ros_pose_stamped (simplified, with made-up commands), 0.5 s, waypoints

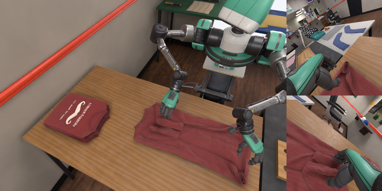R 590 -207 917, 0 -1 -100, 100 -9 0, 59, tips 15 9 125, 21 83 125, 4 84 125, -12 84 122, -28 86 109. L 696 197 916, 19 -1 -98, -43 -90 -8, 36, tips 15 -21 124, 21 -73 125, 4 -73 125, -13 -73 121, -28 -75 109. Base. Camera 1207 -60 1746, -60 -31 -74, -43 90 -3
right_pose: {position: {x: 0.5902, y: -0.2066, z: 0.9167}, orientation: {x: 0.738, y: 0.675, z: -0.002, w: 0.002}}
right_gripper: {position: 0.0590}
right_thumb: {thumb_x: 0.0149, thumb_y: 0.0094, thumb_z: 0.1246}
right_index: {index_x: 0.0210, index_y: 0.0834, index_z: 0.1254}
right_middle: {middle_x: 0.0038, middle_y: 0.0835, middle_z: 0.1253}
right_ring: {ring_x: -0.0124, ring_y: 0.0843, ring_z: 0.1215}
right_little: {little_x: -0.0278, little_y: 0.0865, little_z: 0.1093}
left_pose: {position: {x: 0.6964, y: 0.1972, z: 0.9159}, orientation: {x: -0.971, y: 0.221, z: -0.095, w: 0.019}}
left_gripper: {position: 0.0364}
left_thumb: {thumb_x: 0.0149, thumb_y: -0.0214, thumb_z: 0.1240}
left_index: {index_x: 0.0212, index_y: -0.0731, index_z: 0.1254}
left_middle: {middle_x: 0.0039, middle_y: -0.0725, middle_z: 0.1252}
left_ring: {ring_x: -0.0125, ring_y: -0.0732, ring_z: 0.1212}
left_little: {little_x: -0.0278, little_y: -0.0752, little_z: 0.1095}
base: {forward: 0.0000, left: 0.0000, turn_left: 0.000}

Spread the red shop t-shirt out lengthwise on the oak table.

right_pose: {position: {x: 0.6102, y: -0.2424, z: 0.8941}, orientation: {x: 0.706, y: 0.708, z: -0.003, w: 0.001}}
right_gripper: {position: 0.0591}
right_thumb: {thumb_x: 0.0150, thumb_y: 0.0093, thumb_z: 0.1246}
right_index: {index_x: 0.0209, index_y: 0.0830, index_z: 0.1253}
right_middle: {middle_x: 0.0039, middle_y: 0.0831, middle_z: 0.1253}
right_ring: {ring_x: -0.0124, ring_y: 0.0840, ring_z: 0.1216}
left_pose: {position: {x: 0.7013, y: 0.2005, z: 0.9085}, orientation: {x: -0.992, y: 0.084, z: -0.093, w: 0.010}}
left_gripper: {position: 0.0365}
left_thumb: {thumb_x: 0.0150, thumb_y: -0.0213, thumb_z: 0.1241}
left_index: {index_x: 0.0212, index_y: -0.0738, index_z: 0.1254}
left_middle: {middle_x: 0.0040, middle_y: -0.0726, middle_z: 0.1252}
left_ring: {ring_x: -0.0125, ring_y: -0.0733, ring_z: 0.1212}
left_little: {little_x: -0.0277, little_y: -0.0754, little_z: 0.1095}
base: {forward: 0.0000, left: 0.0001, turn_left: 0.000}
